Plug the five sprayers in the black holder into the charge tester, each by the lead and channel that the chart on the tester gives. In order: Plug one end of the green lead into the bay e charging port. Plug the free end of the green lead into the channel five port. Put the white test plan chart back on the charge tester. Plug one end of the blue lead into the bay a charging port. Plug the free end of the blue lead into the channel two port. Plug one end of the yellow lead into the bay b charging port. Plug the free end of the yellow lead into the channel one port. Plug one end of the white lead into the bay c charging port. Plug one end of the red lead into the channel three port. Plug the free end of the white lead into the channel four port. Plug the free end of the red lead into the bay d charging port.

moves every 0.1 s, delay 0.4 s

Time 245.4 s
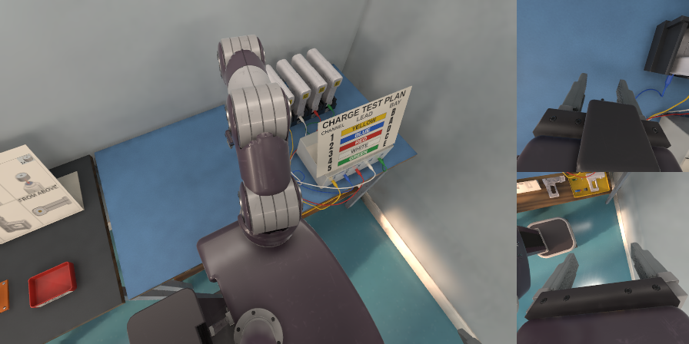C563 R598622239515590540589470534094e535528203 L476705389484594530589500546055e489583355 E563563

hold
hold
hold
hold
hold
hold
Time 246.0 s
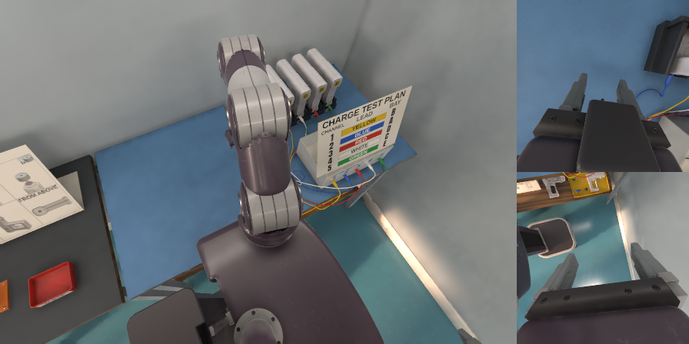C563 R598622239515590540589470534094e536528203 L476705389484594530589500546055e489583355 E563563

hold
hold
hold
hold
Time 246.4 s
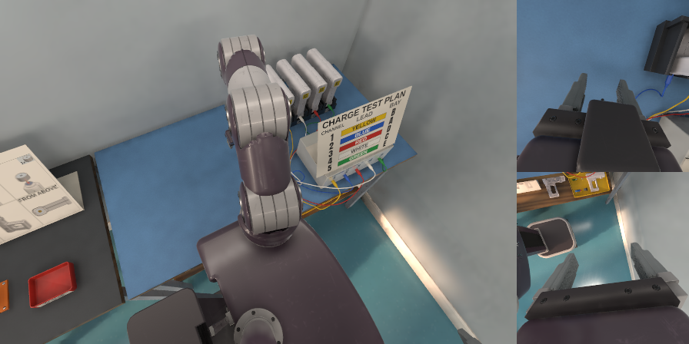C563 R598622239515590540589470534094e536528203 L476705389484594530589500546055e489583355 E563563

done
